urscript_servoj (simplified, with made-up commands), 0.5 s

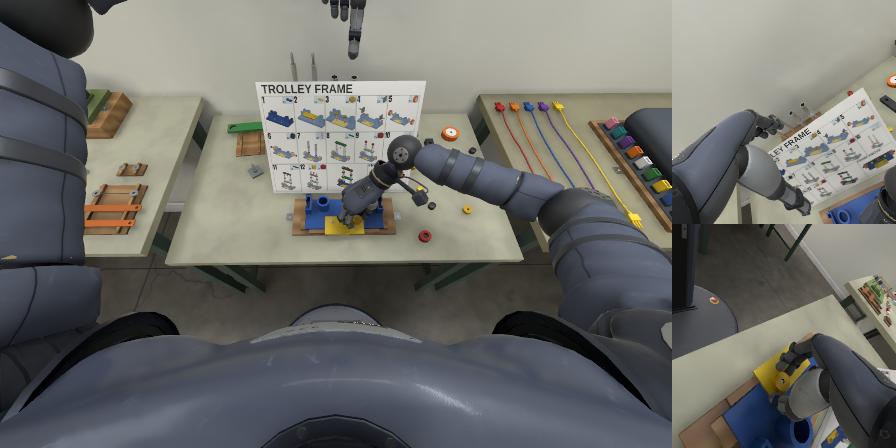R joints 56 36 -77 98 95 -67 -64, 416 -61 44, 0 0 -100, -43 90 0, 31, tips 15 24 124, 24 70 125, 6 70 125, -10 40 64, -21 39 58. L joints 108 12 -77 87 71 -97 72, 556 -27 425, 0 0 -100, -100 0 0, 96, tips 15 12 123, 21 -106 124, 4 -106 125, -13 -107 122, -28 -104 102. Torso joints 641. Base. Head 0 63. Camera 113 -1 612, 45 0 -89, 0 -100 0
right: servoj([0.9755, 0.6335, -1.3393, 1.7117, 1.6532, -1.1709, -1.1157])
right: rq_move(173)
right: set_thumb([0.015, 0.024, 0.124])
right: set_index([0.024, 0.070, 0.125])
right: set_middle([0.006, 0.070, 0.125])
right: set_ring([-0.010, 0.040, 0.064])
right: set_little([-0.021, 0.039, 0.058])
left: servoj([1.8825, 0.2134, -1.3520, 1.5235, 1.2353, -1.6933, 1.2532])
left: rq_move(0)
left: set_thumb([0.015, 0.012, 0.123])
left: set_index([0.021, -0.106, 0.124])
left: set_middle([0.004, -0.106, 0.125])
left: set_ring([-0.013, -0.107, 0.122])
left: set_little([-0.028, -0.104, 0.102])
set_torso([0.641])
set_base([0.000, 0.000, 0.0000])
set_head([-0.0015, 1.1003])

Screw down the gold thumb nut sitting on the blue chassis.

right: servoj([1.0604, 0.4381, -1.3876, 1.4813, 1.7635, -1.5534, -1.6959])
right: rq_move(201)
right: set_thumb([0.015, 0.030, 0.123])
right: set_index([0.023, 0.066, 0.125])
right: set_middle([0.006, 0.064, 0.125])
right: set_ring([-0.010, 0.041, 0.066])
right: set_little([-0.021, 0.039, 0.059])
left: servoj([1.8826, 0.2118, -1.3521, 1.5222, 1.2355, -1.6936, 1.2536])
set_base([0.000, 0.000, 0.0001])
